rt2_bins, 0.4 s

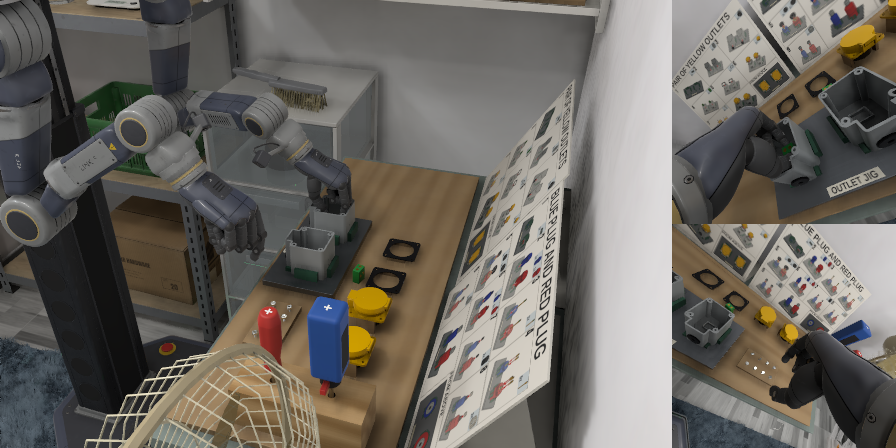R 399 -185 162, 0 0 -100, 100 -1 0, 26, tips 15 18 124, 15 75 125, 6 43 74, -10 41 66, -21 39 60. L 464 96 64, 12 2 -99, -99 -1 -12, 5, tips 15 -32 124, 16 -59 125, 7 -44 67, -10 -42 60, -22 -40 54. Base. Camera 806 -897 743, -27 79 -55, 95 31 -1

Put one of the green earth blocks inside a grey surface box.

0 128 128 128 128 128 128 185 128 128 128 128 128 128 128 128 128 128 128 128 128 128 128 128 128 128 128 128 128 230 128 129 128 127 126 128 128 128 128 128 128 128 128 128 128 128 128 128
